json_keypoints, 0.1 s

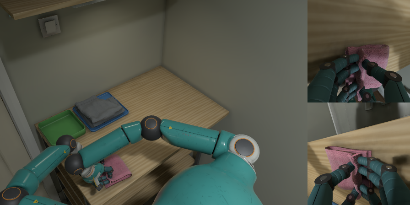R 422 124 834, 2 -47 -88, 9 88 -46, 3, tips 0 -15 146, 12 6 145, -12 6 147. L 499 117 834, -8 -45 -89, -4 -89 45, 3, tips 0 13 146, 12 -7 146, -12 -6 146. Base. Camera -142 356 1820, 57 -47 -67, -61 -79 4
{"right": {"points": [419.8, 179.5, 940.4, 421.2, 113.4, 839.6, 423.4, 134.0, 828.8], "thumb": [0.0, -14.8, 145.8], "index": [11.5, 5.7, 145.4], "middle": [-11.5, 5.8, 146.7]}, "left": {"points": [508.6, 171.0, 940.6, 498.6, 107.0, 838.9, 499.5, 127.1, 828.7], "thumb": [0.0, 13.2, 145.7], "index": [11.5, -7.4, 145.7], "middle": [-11.5, -5.7, 146.5]}, "base": [0.0, 0.0, 0.000]}

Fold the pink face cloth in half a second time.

{"right": {"points": [420.1, 172.7, 949.7, 421.6, 110.9, 846.4, 423.5, 128.8, 837.7], "thumb": [0.0, -1.8, 140.1], "index": [11.5, -1.4, 142.4], "middle": [-11.5, -4.2, 142.0]}, "left": {"points": [508.6, 165.0, 949.5, 499.0, 104.1, 846.1, 499.7, 122.1, 837.4], "thumb": [0.0, -1.1, 139.3], "index": [11.5, 2.1, 142.5], "middle": [-11.5, 4.8, 141.5]}, "base": [-0.1, 0.0, 0.000]}
